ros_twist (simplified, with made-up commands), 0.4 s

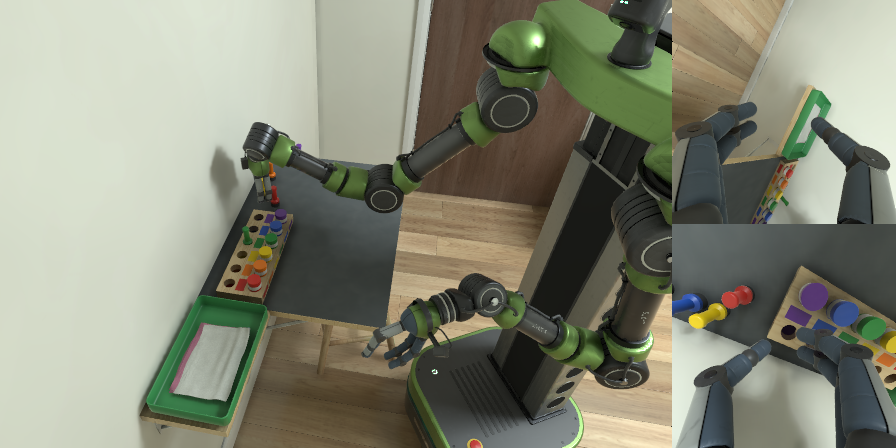R 606 -529 110, 2 1 -100, -3 100 1, 28, tips 0 -23 145, 12 22 147, -12 22 147. L 499 109 162, 71 0 -71, 71 0 71, 60, tips 0 39 145, 12 -38 146, -12 -38 147. Base. Camera 764 595 1045, -24 -68 -69, -95 33 0

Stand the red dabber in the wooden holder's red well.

right_twist: {linear: {x: -0.067, y: -0.089, z: -0.011}, angular: {x: -0.01, y: 0.02, z: -0.51}}
right_gripper: {position: 0.028}
right_thumb: {thumb_x: 0.000, thumb_y: 0.000, thumb_z: 0.000}
right_index: {index_x: 0.000, index_y: 0.000, index_z: 0.000}
right_middle: {middle_x: 0.000, middle_y: 0.000, middle_z: 0.000}
left_twist: {linear: {x: 0.000, y: 0.000, z: 0.000}, angular: {x: 0.00, y: 0.00, z: 0.00}}
left_gripper: {position: 0.060}
left_thumb: {thumb_x: 0.000, thumb_y: 0.000, thumb_z: 0.000}
left_index: {index_x: 0.000, index_y: 0.000, index_z: 0.000}
left_middle: {middle_x: 0.000, middle_y: 0.000, middle_z: 0.000}
cmd_vel: {linear: {x: 0.000, y: 0.000}, angular: {z: 0.000}}
